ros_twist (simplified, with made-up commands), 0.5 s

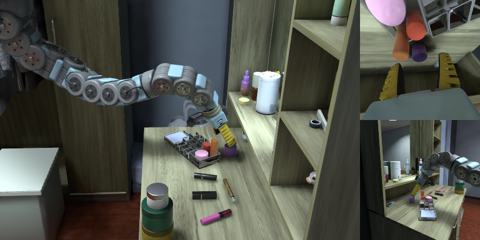R 741 427 74, 19 42 -89, -92 40 0, 80. Base. Camera 1449 -599 761, -60 66 -45, 74 68 1

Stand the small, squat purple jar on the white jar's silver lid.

twist: {linear: {x: 0.013, y: 0.027, z: -0.052}, angular: {x: -0.08, y: 0.03, z: 0.00}}
gripper: {position: 0.080}
cmd_vel: {linear: {x: 0.000, y: 0.000}, angular: {z: 0.000}}
